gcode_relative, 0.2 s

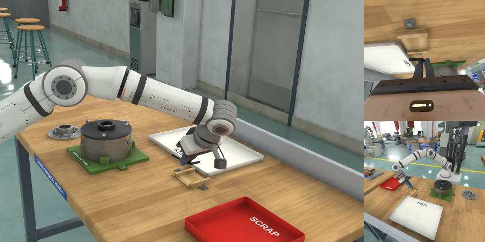R 666 -182 68, -4 63 -78, -100 -7 -1, 6. Camera 98 -1075 580, 49 80 -35, 86 -51 4

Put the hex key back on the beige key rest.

G91 G1 X6.7 Y-12.9 Z-24.2 A3.9 B0.3 C0.1 S0.4
